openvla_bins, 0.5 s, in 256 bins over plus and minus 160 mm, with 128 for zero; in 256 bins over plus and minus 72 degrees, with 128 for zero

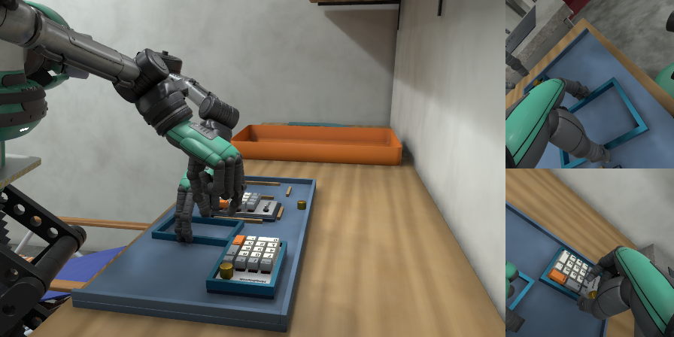R -54 58 665, 0 96 26, 98 5 -21, 15, tips 15 26 125, 15 68 126, 7 44 74, -10 40 66, -21 40 59. L -107 105 821, 1 96 26, 26 -26 93, 90, tips 15 6 124, 23 -99 125, 6 -99 125, -10 -40 61, -21 -40 55. Base. Camera 347, -1 -96 -27

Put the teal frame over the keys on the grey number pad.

128 128 128 128 128 128 39 128 128 128 128 128 128 128 128 128 128 128 128 128 128 128 128 122 126 128 128 128 201 128 128 128 128 127 128 128 127 129 128 128 126 127 128 126 128 128 128
